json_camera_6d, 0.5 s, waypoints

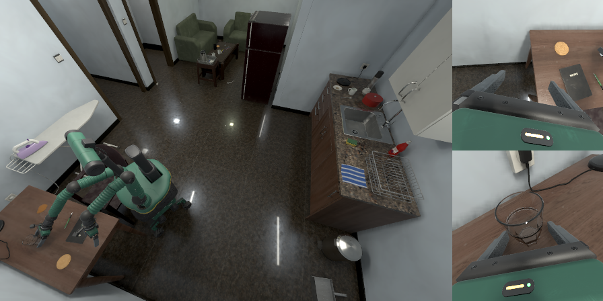R -1573 754 1360, -58 81 13, -71 -58 40, 98. L -953 631 1155, -29 83 48, -82 -47 32, 110. Base. Camera 2339, 0 -57 -82
{"right": {"position": [-1.573, 0.754, 1.360], "rotation": [-0.395, -0.136, -0.908, -0.715, -0.575, 0.397], "gripper": 0.098}, "left": {"position": [-0.953, 0.631, 1.155], "rotation": [-0.492, 0.298, -0.818, -0.821, -0.470, 0.323], "gripper": 0.110}, "base": [0.000, 0.000, 0.000]}

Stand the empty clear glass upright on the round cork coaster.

{"right": {"position": [-1.574, 0.758, 1.366], "rotation": [-0.406, -0.125, -0.905, -0.715, -0.573, 0.400], "gripper": 0.091}, "left": {"position": [-0.953, 0.631, 1.155], "rotation": [-0.492, 0.299, -0.818, -0.821, -0.470, 0.323], "gripper": 0.110}, "base": [0.000, 0.000, 0.000]}
